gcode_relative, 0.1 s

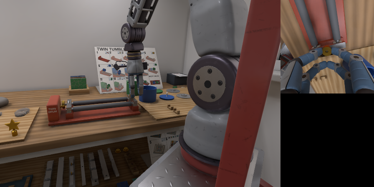R 664 -127 79, -5 -5 -100, 74 -68 -1, 18, tips 18 -17 146, 18 16 147, -18 5 142, -18 -7 143. Base. Camera 205 420 290, 60 -75 -28, -78 -63 3

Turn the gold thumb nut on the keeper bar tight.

G91 G1 X-1.6 Y4.0 Z0.1 A0.0 B0.0 C-12.4 S2.5
M100 (thumb) 0.1 -0.3 1.1
M100 (middle) 0.0 1.0 0.0
